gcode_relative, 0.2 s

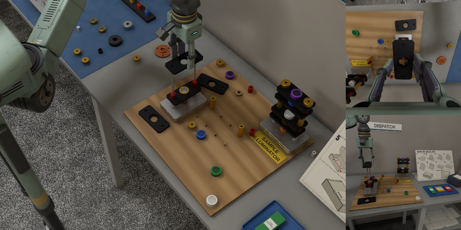R 615 -181 1030, 0 0 -100, 9 100 0, 47. Base. Camera 35 -824 1909, 38 46 -80, 76 -65 -1

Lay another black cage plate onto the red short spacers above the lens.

G91 G1 X-0.4 Y-0.6 Z-6.0 A0.0 B0.0 C0.5 S37.8
